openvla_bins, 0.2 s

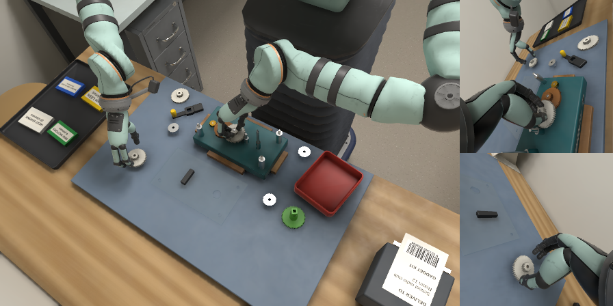R -226 -3 812, 10 49 86, -18 86 -47, 44, tips 13 11 105, 18 68 105, 3 68 105. L 10 -55 804, 10 50 86, 92 -38 11, 8, tips 13 -29 104, 18 -50 105, 3 -49 104. Base. Camera 1558, -10 -49 -86

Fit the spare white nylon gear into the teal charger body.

128 129 130 128 128 128 132 128 130 128 128 126 128 128 127 128 128 125 123 128 128 128 0 128 128 128 128 128 128 128 128 128 128 128 128
